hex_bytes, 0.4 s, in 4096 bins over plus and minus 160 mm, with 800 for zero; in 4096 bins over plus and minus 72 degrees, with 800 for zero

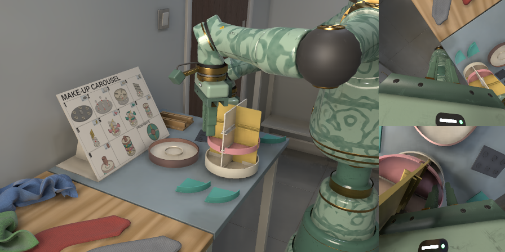R 141 545 1258, 1 100 0, -31 0 95, 18. L 56 357 816, 1 100 0, -23 0 97, 18. Base. Camera 1440, 1 40 92, 100 -3 0

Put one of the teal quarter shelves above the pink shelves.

7F980B760800800800D50800800800800800800D71800800800
